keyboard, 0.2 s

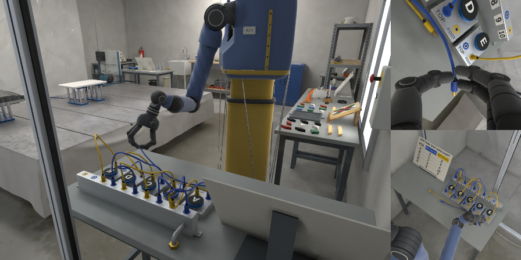R -282 500 1137, -40 88 -27, -83 -47 -29, 3, tips 0 -15 159, 15 7 161, -15 13 160. Base. Camera 605, 0 34 94, 100 0 0

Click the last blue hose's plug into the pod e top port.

> d7 r5 s7 k6 e5 j2 x3
